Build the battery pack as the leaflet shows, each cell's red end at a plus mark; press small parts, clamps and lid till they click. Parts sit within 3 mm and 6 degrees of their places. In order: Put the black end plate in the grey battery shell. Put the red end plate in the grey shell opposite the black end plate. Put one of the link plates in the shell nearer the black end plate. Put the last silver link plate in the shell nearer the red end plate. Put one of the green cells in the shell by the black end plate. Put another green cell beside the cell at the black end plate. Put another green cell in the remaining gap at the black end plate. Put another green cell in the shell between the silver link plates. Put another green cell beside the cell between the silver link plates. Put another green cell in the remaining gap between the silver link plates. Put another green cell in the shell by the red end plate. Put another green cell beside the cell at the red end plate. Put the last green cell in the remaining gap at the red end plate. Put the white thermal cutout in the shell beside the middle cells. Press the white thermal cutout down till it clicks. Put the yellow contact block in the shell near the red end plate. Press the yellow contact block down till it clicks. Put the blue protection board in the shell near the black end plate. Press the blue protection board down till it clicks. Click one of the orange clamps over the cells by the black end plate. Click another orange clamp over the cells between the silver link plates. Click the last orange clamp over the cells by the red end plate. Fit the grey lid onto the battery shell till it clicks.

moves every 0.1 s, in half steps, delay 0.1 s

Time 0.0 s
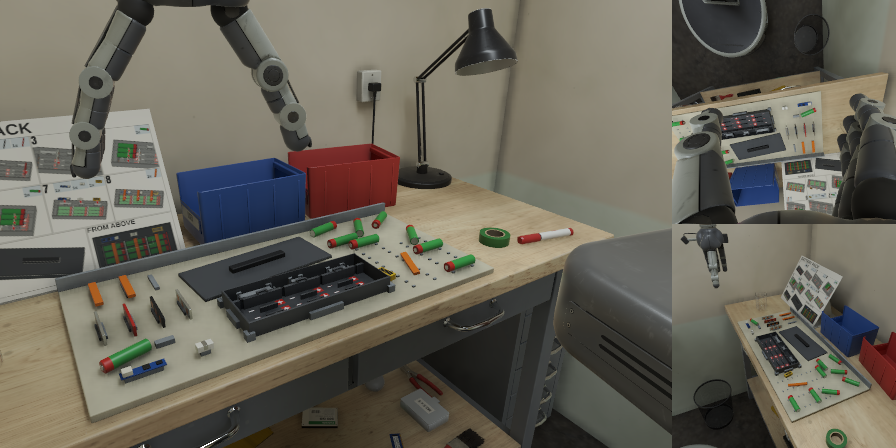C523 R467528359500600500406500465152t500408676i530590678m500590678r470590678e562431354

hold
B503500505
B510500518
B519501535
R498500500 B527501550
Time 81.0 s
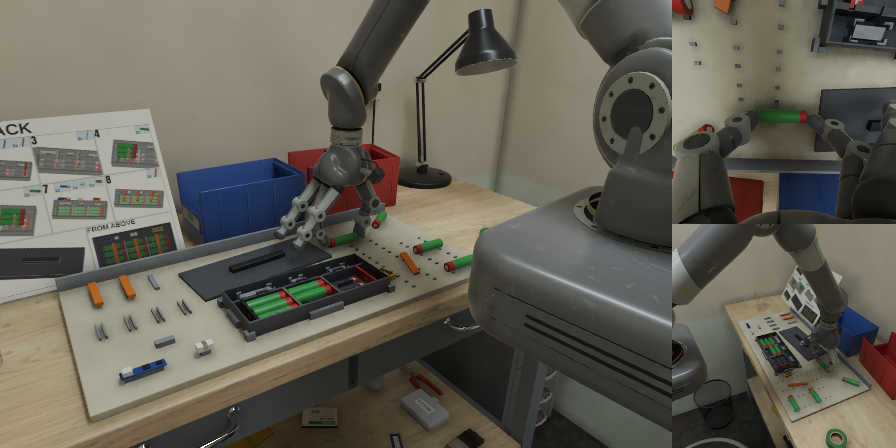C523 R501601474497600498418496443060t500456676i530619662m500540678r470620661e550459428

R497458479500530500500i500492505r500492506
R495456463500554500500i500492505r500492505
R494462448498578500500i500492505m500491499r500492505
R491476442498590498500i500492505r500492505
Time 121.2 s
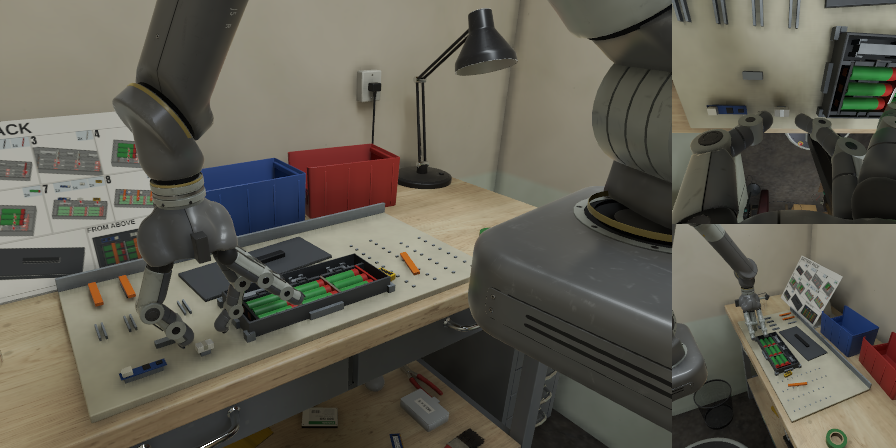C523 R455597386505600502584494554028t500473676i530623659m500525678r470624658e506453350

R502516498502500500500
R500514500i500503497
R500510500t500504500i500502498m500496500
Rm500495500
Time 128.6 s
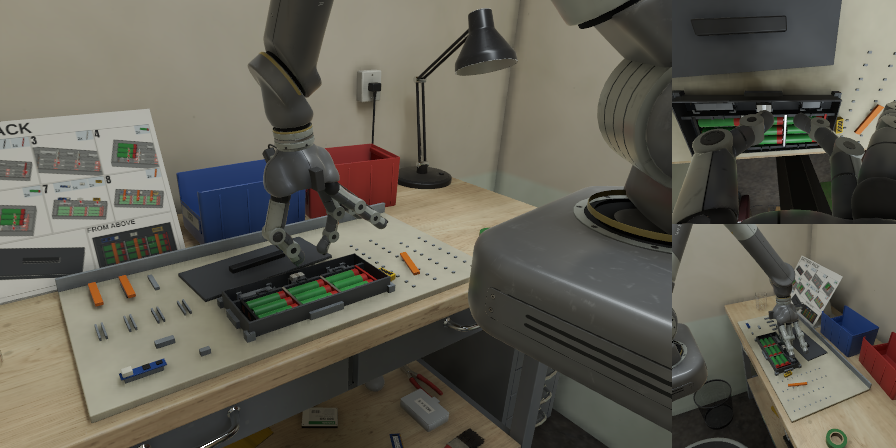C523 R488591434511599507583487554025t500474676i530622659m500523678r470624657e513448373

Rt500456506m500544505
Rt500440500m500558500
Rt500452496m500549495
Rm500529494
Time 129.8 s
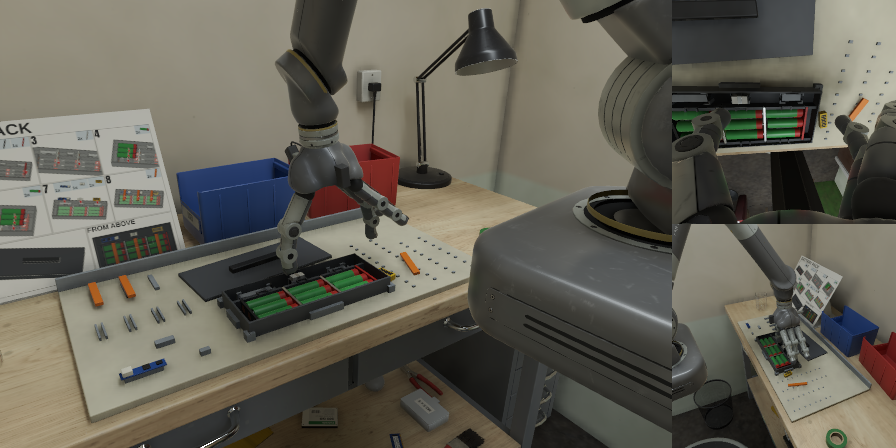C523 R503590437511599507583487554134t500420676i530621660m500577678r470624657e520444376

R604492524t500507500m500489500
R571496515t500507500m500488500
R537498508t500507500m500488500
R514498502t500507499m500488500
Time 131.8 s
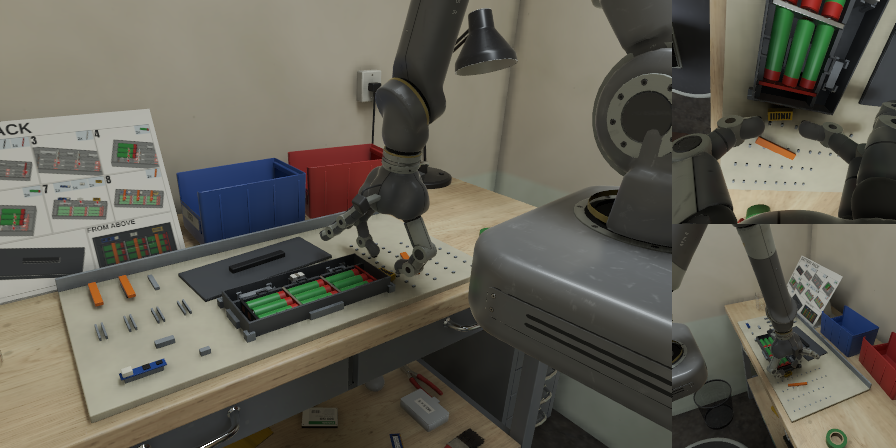C523 R520601441492599508429488570040t500465659i530620661m500528660r470624657e548441405

hold
Rt500502500
R502504500i500503497
R502508500t500501500
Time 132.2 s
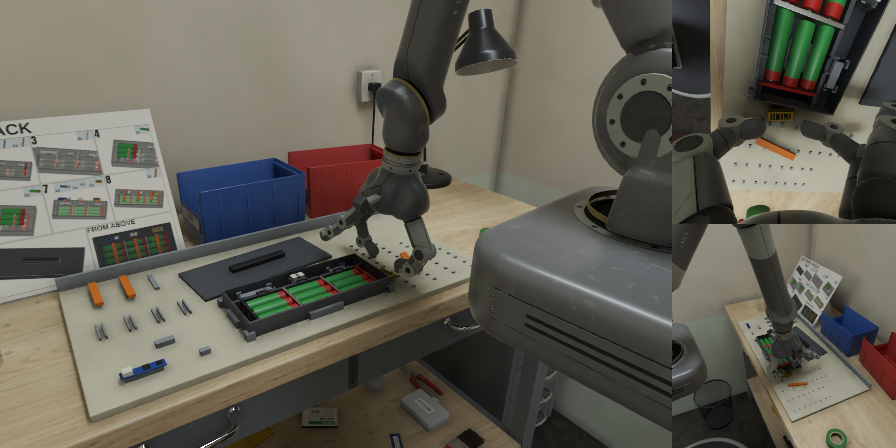C523 R520602441492599508430488570039t500467658i530620661m500530660r470625657e548441406

R500512500i500503497
R500516500i500503497
R500516500i500503497
R500512500i500503497
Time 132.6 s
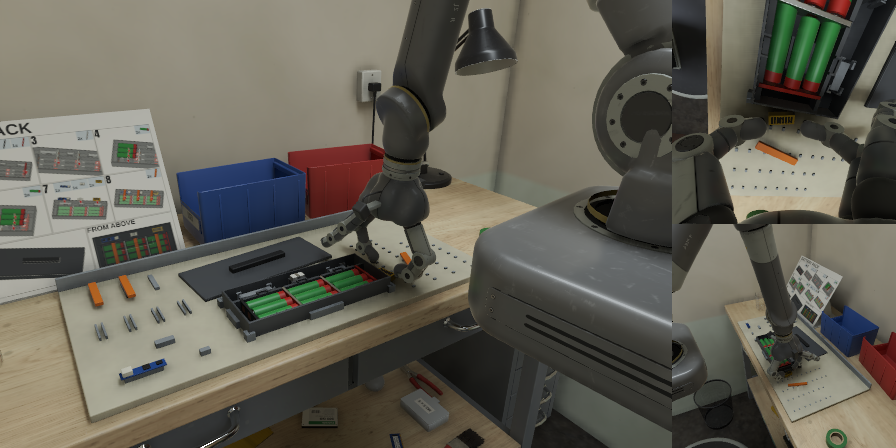C523 R520605441492599508430489570039t500467658i530617664m500530660r470625657e546443408

R500506500502500502500t500509500i500508493m500492500
Rt500513500m500488500
R502500500500500500500i500508493
R500500500t500500499i500504496m500498499r500498502
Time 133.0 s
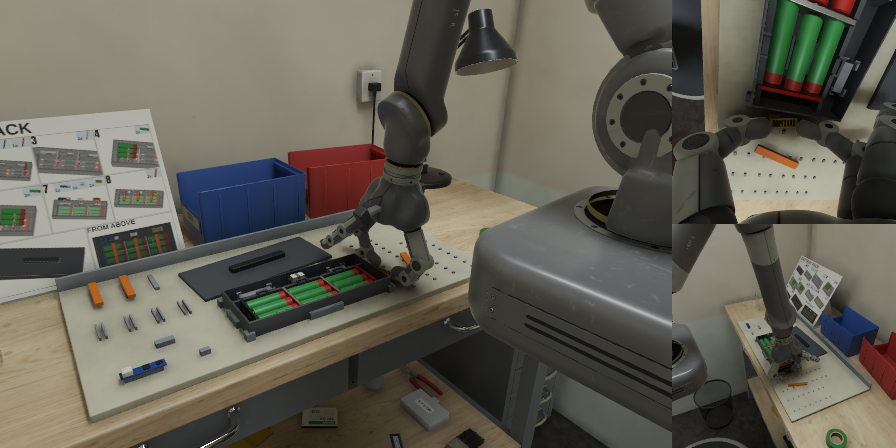C523 R520606441491599509430488570020t500477658i530621660m500520660r470625657e546444409

Rt500499499i500498501m500499498r500493506
Rt500501498i500495504m500497498
R500496500i500495504r500493506
R500490500t500502500i500509492m500499501r500505496
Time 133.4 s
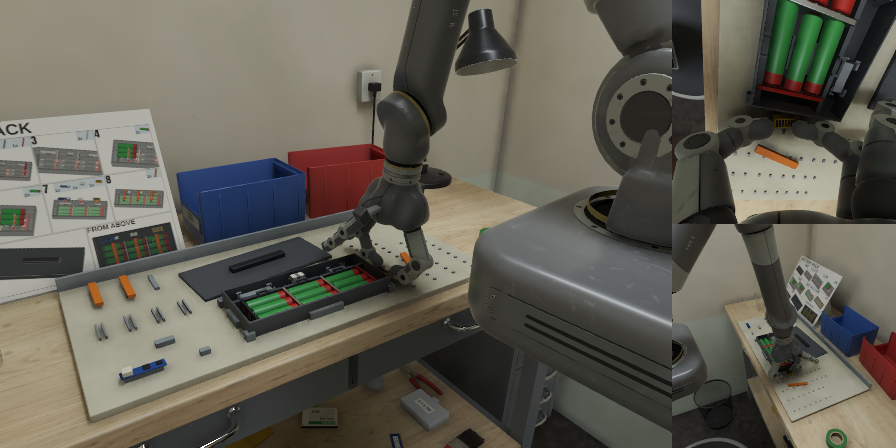C523 R520605441491599509430488570017t500477657i530614666m500518658r470618662e546444409

R500490500i500511491r500506495
Rt500500501r500506495
Rm500500501
R500500500t500502499i500501499m500497499r500499500
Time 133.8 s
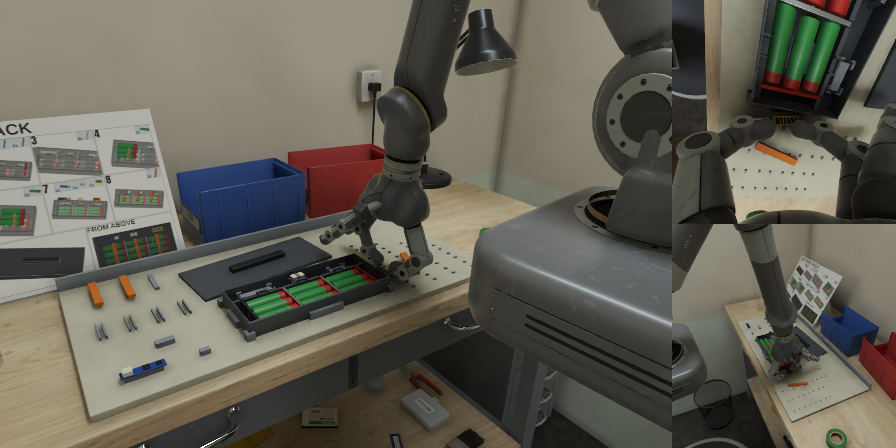C523 R520604441491599509430488570017t500478657i530623659m500518659r470623658e547443408

R500498502t500500499m500499499r500499500
R497496504498500498500t500495500i500500499m500506500r500502498
R497498504496500497500t500490501i500502498m500512501
R497500506497502495500t500490501m500513501r500508493
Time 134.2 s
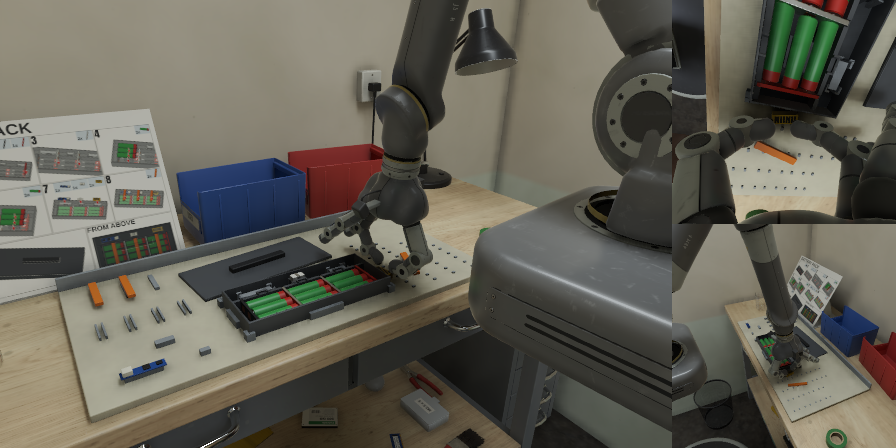C523 R520604442493599507430489571024t500475657i530623658m500522659r470620661e547443408

R497500506497502495500r500505496
R495500503496500497500m500504500
R499500504
hold
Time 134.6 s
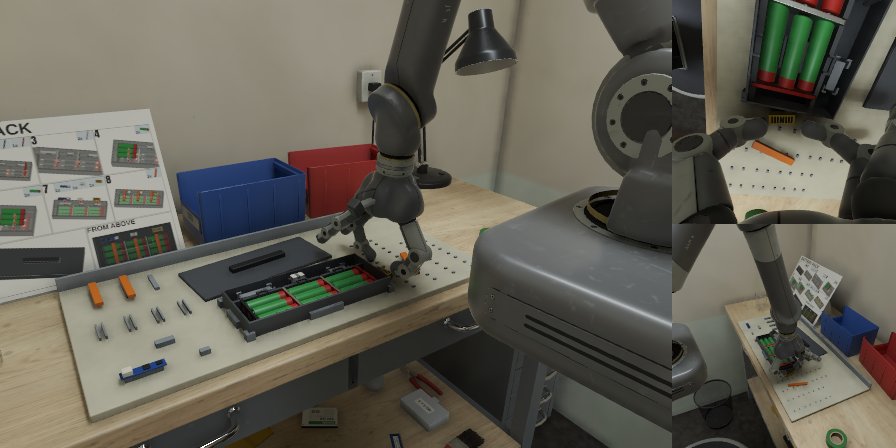C523 R519604443495600505430493571039t500468658i530625657m500530660r470625657e546444408

R500502500
R498508500
R500510500
R502510500
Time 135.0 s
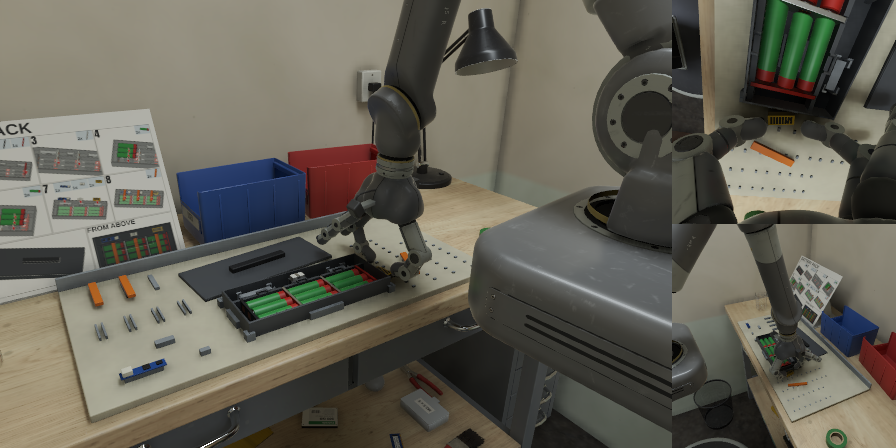C523 R519605443495600505430493571039t500468658i530625657m500530660r470625657e545444409

hold
R500502500t500504500m500499500
Rt500513500m500490500
Rm500488500
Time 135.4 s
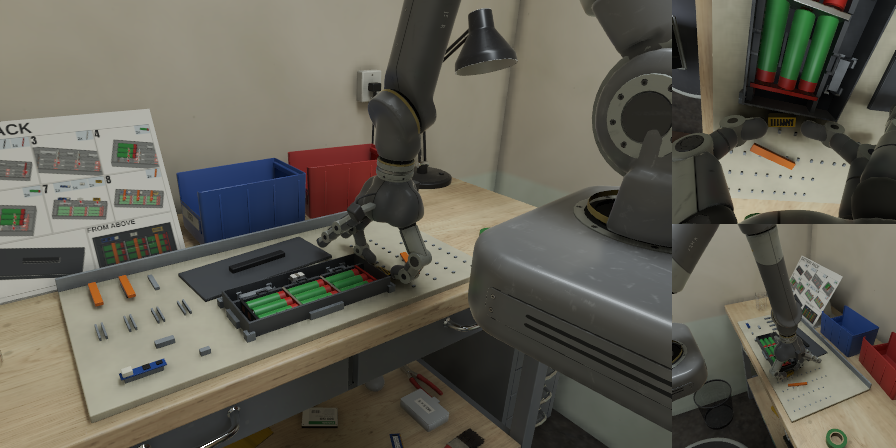C523 R519606443495600505430493571037t500469658i530625657m500530660r470625657e545445410

R500500500t500500499m500499500
Rt500500499i500496503m500498498r500497502
Rt500501498i500493506m500496497r500493506
Ri500493506r500493506
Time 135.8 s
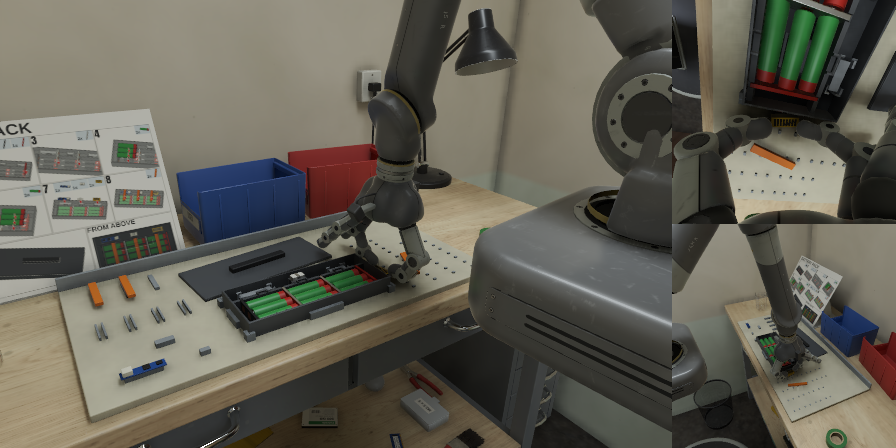C523 R519606443495600505430493571027t500474658i530622659m500524659r470622659e545445410

R500500500i500492506r500492506
Rt500503499i500492506m500496499r500492506
R500498500i500492506r500492506
R500494500i500492505r500492505
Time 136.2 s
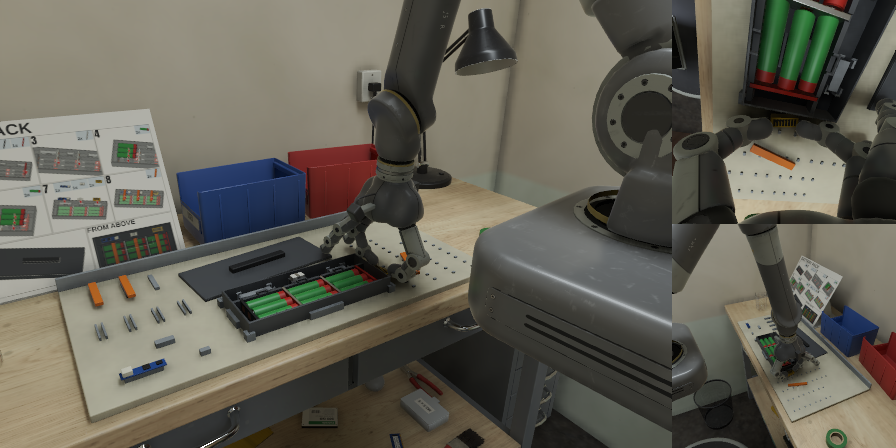C523 R519606443495600505430493571026t500475658i530613666m500524660r470613666e545445410

R500488500i500492505m500495498r500492505
R500484500i500493504r500494504
R496474499498510500500i500493504r500494504
R490464499498526500500
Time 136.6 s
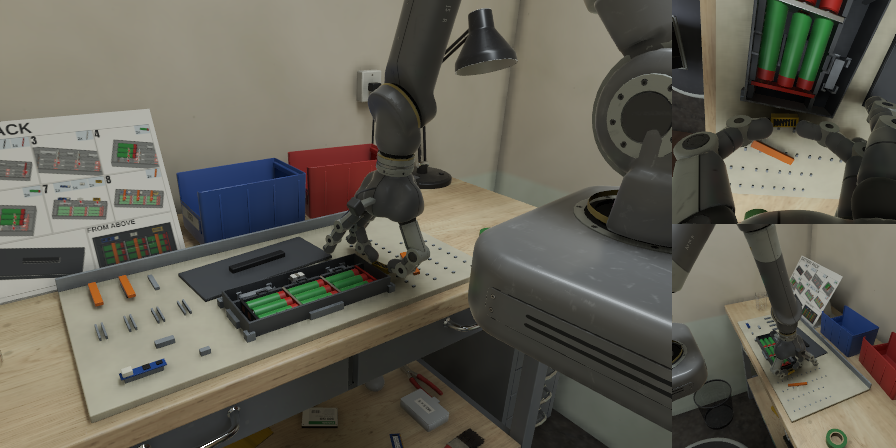C523 R519602443495600505432493573026t500475658i530604672m500524660r470605672e546443407

R480460499500552500500i500496502r500498501
R470464498500576498500
R464476497500592498500
R460490496500600500500
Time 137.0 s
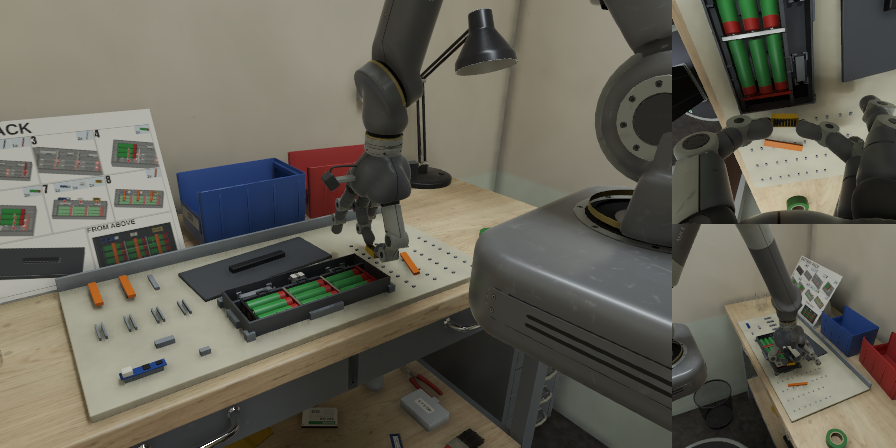C523 R513595442499600507480493598026t500475658i530600674m500524660r470602673e539439396

R460502496500600500500r500499500
R460508498500600500500
R462514498500598500500
R464516499500594500500r500499501
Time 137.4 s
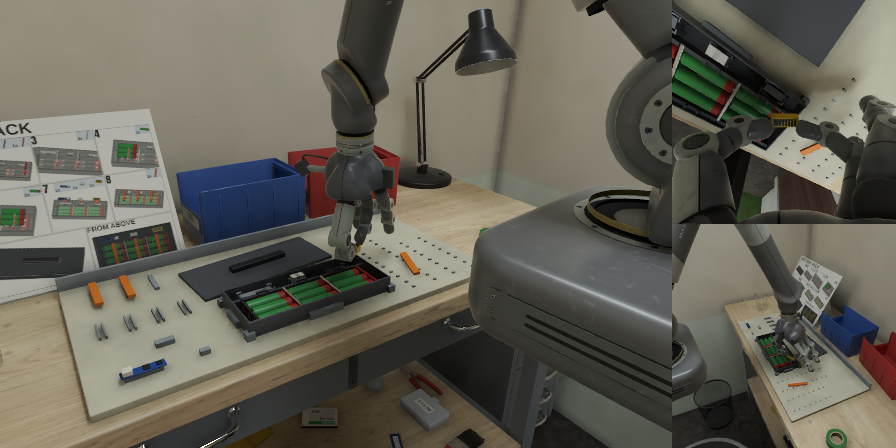C523 R505596442503600506546493588026t500475658i530600674m500524660r470601673e529442390

R472514500502574500500
R482510499502548500500
R492504499500524500500
R498500502500508500500
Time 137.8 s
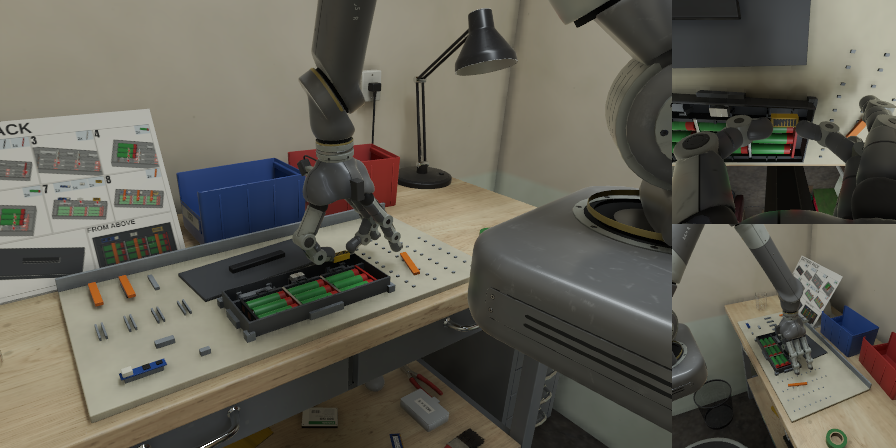C523 R500598441506600504583493555026t500475658i530600674m500524660r470601674e517449386

hold
hold
R497508495
R495516495
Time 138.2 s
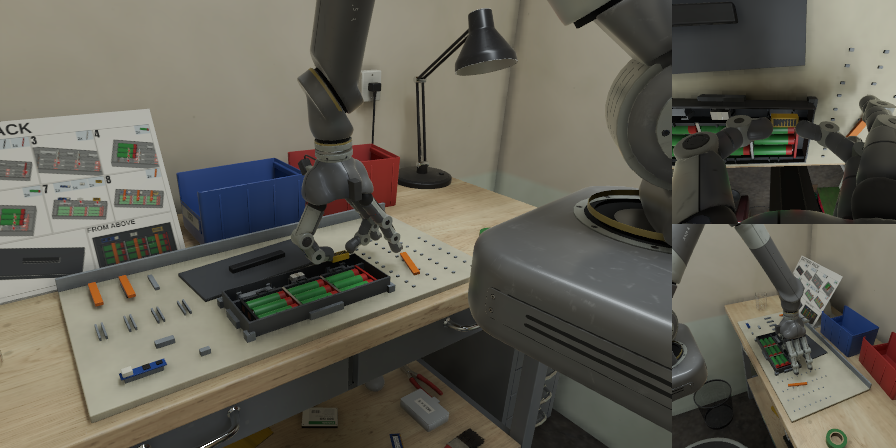C523 R500599441506600504584493554026t500475658i530600674m500524660r470600674e517449386

R496516497
R500512498
R502508500500500500500
R500506500t500502499m500496498r500500499
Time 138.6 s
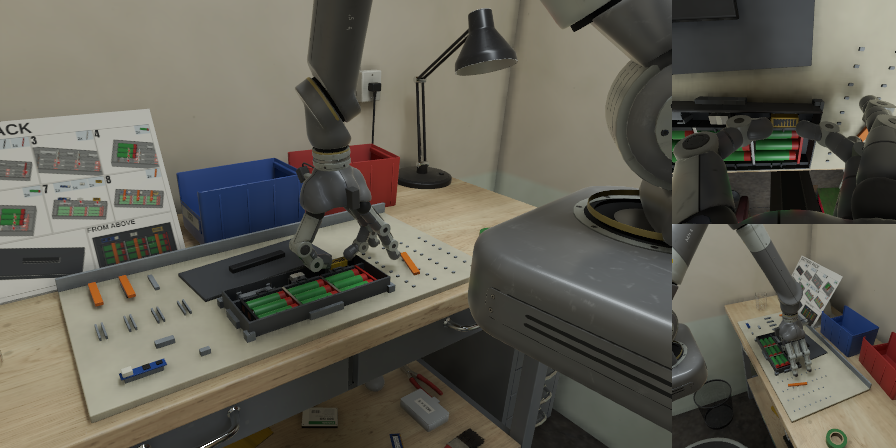C523 R499602441506600504583493555026t500475658i530600674m500524660r470600674e515451387

Rt500501500m500499500r500500499
Rt500499500m500501500r500501500
Rt500497500m500502500r500501500
Rm500503500
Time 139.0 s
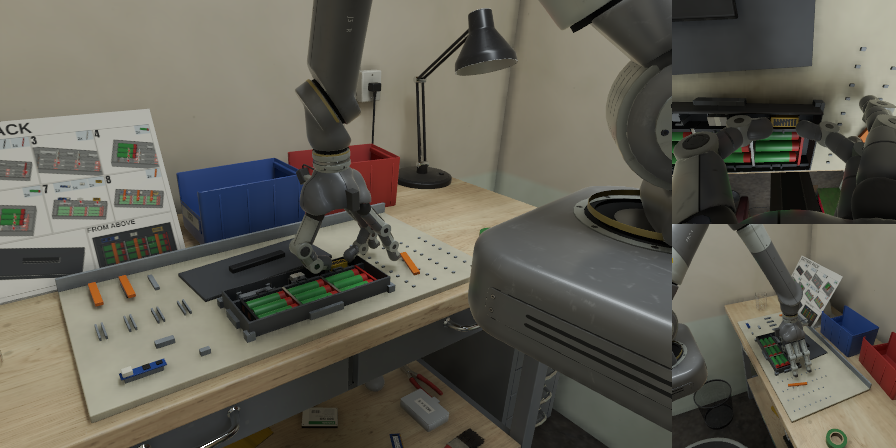C523 R499602441506600504584493555027t500474658i530600674m500525660r470602674e515451387

Rt500496500i500509495r500508495
Ri500515491r500515490
Ri500518488r500516489
Ri500515489r500515489
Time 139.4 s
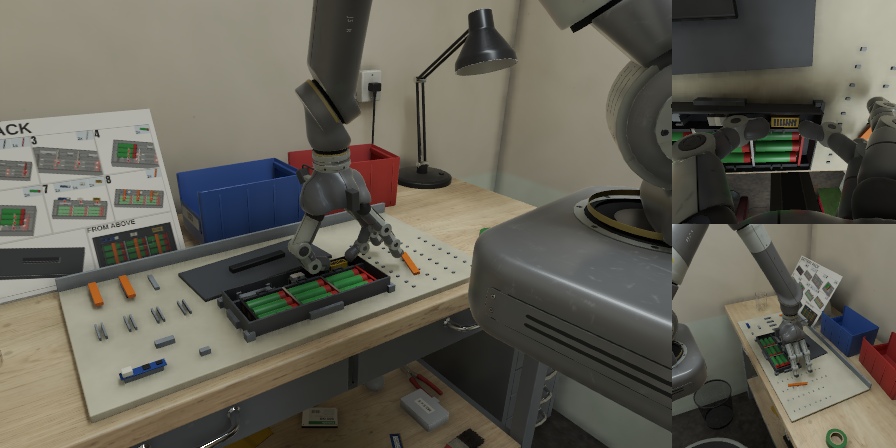C523 R499602441506600504583493555033t500471658i530613666m500527660r470613666e515451387

Ri500511492r500510492
Ri500507495r500507494
hold
Ri500501499
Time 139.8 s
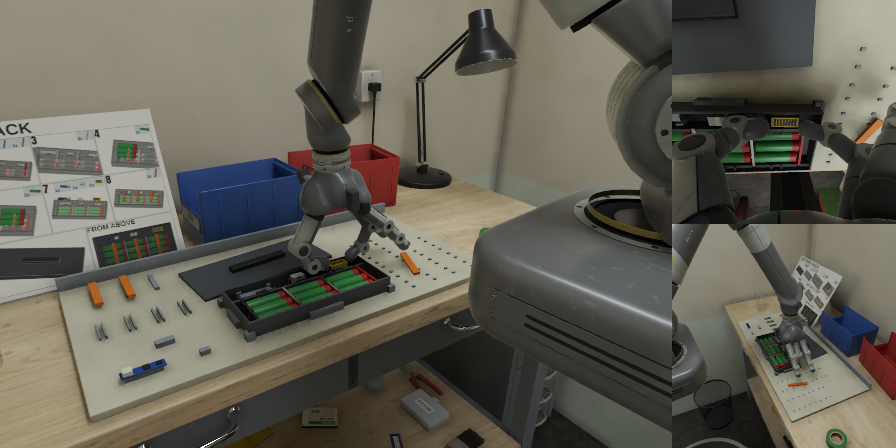C523 R499602441506600504583493555034t500470658i530624657m500527660r470623658e515451387

R500498500r500501499
R500492500i500502498
R500486500500498500500t500496500m500504500
R500476502500488500500t500491504i500503497m500513508
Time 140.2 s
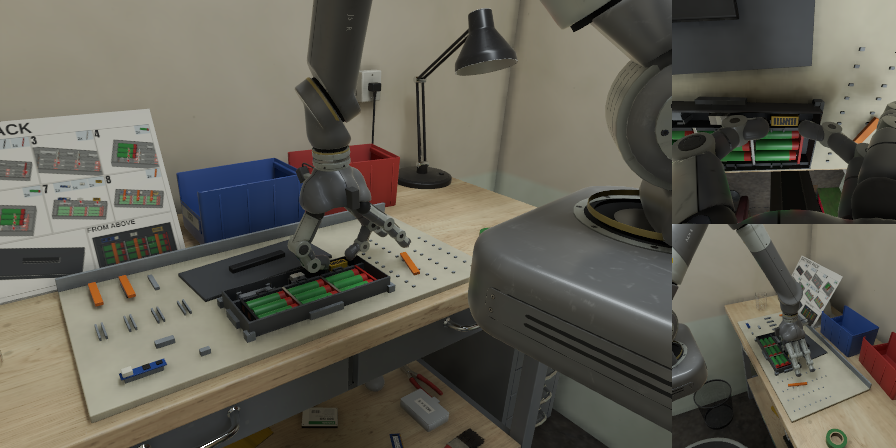C523 R499601441506600504583493555034t500470658i530622659m500527660r470624657e515450387

R497468506500472500500t500488509m500513509
R496468512500448500500t500491508
R494472515500428500500
R491482519498416500500
